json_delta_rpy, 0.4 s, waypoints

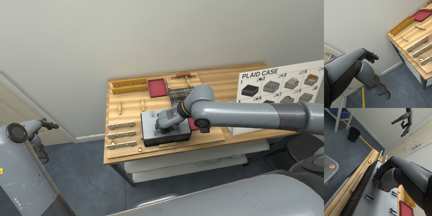R 396 -99 114, 12 0 -99, 8 100 0, 5, tips 17 36 124, 24 57 125, 6 57 125, -14 42 56. L 400 309 199, 0 0 -100, -100 0 0, 96, tips 17 13 122, 29 -106 123, 6 -107 125, -13 -40 67. Base. Head -13 55. Camera 121 -16 682, 56 -13 -82, -22 -98 0

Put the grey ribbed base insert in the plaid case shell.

{"right": {"position": {"x": -2.3, "y": 0.0, "z": -9.9}, "rotation": {"roll": -0.1, "pitch": -0.2, "yaw": 0.8}, "grip": 0.00, "thumb": {"thumb_x": 3.1, "thumb_y": 16.8, "thumb_z": -5.9}, "index": {"index_x": -1.0, "index_y": -10.1, "index_z": -3.8}, "middle": {"middle_x": 0.0, "middle_y": -6.0, "middle_z": -2.7}, "ring": {"ring_x": 0.1, "ring_y": 0.0, "ring_z": -0.1}}, "left": {"position": {"x": -0.6, "y": 1.0, "z": 0.0}, "thumb": {"thumb_x": 0.0, "thumb_y": -0.4, "thumb_z": 0.1}, "ring": {"ring_x": 0.2, "ring_y": 0.5, "ring_z": 0.3}}, "base": {"forward": 0.1, "left": 0.0, "turn_left": 0.0}, "head": {"pan": 0.1, "tilt": 0.0}}
